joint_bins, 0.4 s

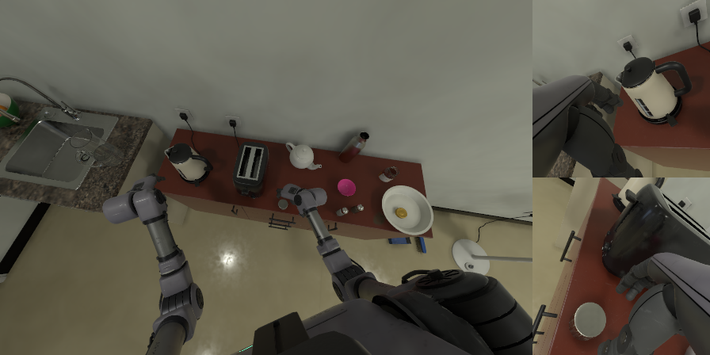R joints -8 0 90 27 -55 -50, 391 -199 95, 0 0 -100, 78 63 0, 66, tips 15 6 125, 24 87 126, 5 87 125, -11 40 66, -27 37 60. L joints 14 5 102 4 -78 1, 547 297 321, 0 0 -100, -100 0 0, 96, tips 15 12 123, 26 -105 124, 5 -106 125, -16 -106 122, -40 -102 103. Torso joints 766. Base. Camera 212 -20 1003, 34 -13 -93, -35 -94 0

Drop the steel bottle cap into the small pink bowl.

126 126 128 128 128 124 175 128 128 128 128 128 128 128 128 128 128 128 128 128 128 128 128 128 128 128 128 128 255 128 128 128 128 128 128 128 128 128 128 128 128 128 128 128 128 128 128 128
